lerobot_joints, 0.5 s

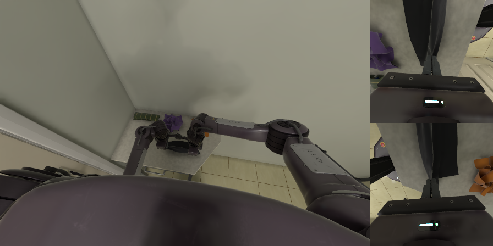R joints 62 12 -102 80 -67 -24 69, 391 3 872, 1 1 -100, 100 -5 0, 2. L joints -4 -1 3 95 -58 -90 -38, 400 173 871, 0 -2 -100, -100 4 0, 2. Torso joints 899. Base. Head 9 57. Camera 124 11 1597, 53 8 -84, 15 -99 0
{"right_j1.pos": 62.2, "right_j2.pos": 11.6, "right_j3.pos": -101.7, "right_j4.pos": 80.0, "right_j5.pos": -66.7, "right_j6.pos": -23.9, "right_j7.pos": 68.7, "right_grip.pos": 2, "left_j1.pos": -4.4, "left_j2.pos": -1.1, "left_j3.pos": 3.4, "left_j4.pos": 94.7, "left_j5.pos": -57.7, "left_j6.pos": -89.8, "left_j7.pos": -38.2, "left_grip.pos": 2, "t1.pos": 899.4, "forward.pos": 0.0, "left.pos": 0.0, "turn_left.pos": 0.0, "pan.pos": 8.7, "tilt.pos": 57.2}

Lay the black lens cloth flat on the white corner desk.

{"right_j1.pos": 58.9, "right_j2.pos": 11.2, "right_j3.pos": -103.8, "right_j4.pos": 78.8, "right_j5.pos": -62.8, "right_j6.pos": -26.1, "right_j7.pos": 67.4, "right_grip.pos": 0, "left_j1.pos": -7.2, "left_j2.pos": 5.8, "left_j3.pos": -3.1, "left_j4.pos": 93.4, "left_j5.pos": -54.0, "left_j6.pos": -82.0, "left_j7.pos": -34.8, "left_grip.pos": 1, "t1.pos": 899.5, "forward.pos": 0.0, "left.pos": 0.0, "turn_left.pos": 0.0, "pan.pos": 8.8, "tilt.pos": 57.2}
